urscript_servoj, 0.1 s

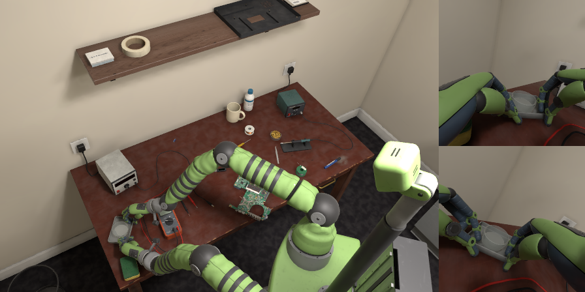R joints 15 73 8 79 -1 -25 -31, 826 -214 780, 30 7 -95, 95 9 30, 14, tips 15 28 147, 24 56 144, 6 56 144. L joints -29 97 -26 66 10 -43 53, 811 -129 777, 45 -63 -64, -89 -33 -30, 3, tips 18 -29 147, 15 -60 144, 6 -33 78. Torso joints 578. Camera 308 523 2363, 12 -63 -77, -97 -25 5
servoj([0.2590, 1.2737, 0.1373, 1.3706, -0.0139, -0.4443, -0.5333]) # right
rq_move(226) # right
set_thumb([0.015, 0.028, 0.147]) # right
set_index([0.024, 0.056, 0.144]) # right
set_middle([0.006, 0.056, 0.144]) # right
servoj([-0.4981, 1.6969, -0.4537, 1.1448, 0.1758, -0.7503, 0.9231]) # left
rq_move(249) # left
set_thumb([0.018, -0.029, 0.147]) # left
set_index([0.015, -0.060, 0.144]) # left
set_middle([0.006, -0.033, 0.078]) # left
set_torso([0.578])

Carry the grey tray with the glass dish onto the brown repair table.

servoj([0.2580, 1.2752, 0.1367, 1.3698, -0.0132, -0.4427, -0.5336]) # right
rq_move(211) # right
set_thumb([0.014, 0.020, 0.147]) # right
set_index([0.023, 0.056, 0.144]) # right
set_middle([0.006, 0.056, 0.143]) # right
servoj([-0.5005, 1.6970, -0.4532, 1.1461, 0.1768, -0.7470, 0.9204]) # left
rq_move(224) # left
set_thumb([0.013, -0.016, 0.146]) # left
set_index([0.015, -0.059, 0.144]) # left
set_middle([0.006, -0.033, 0.081]) # left
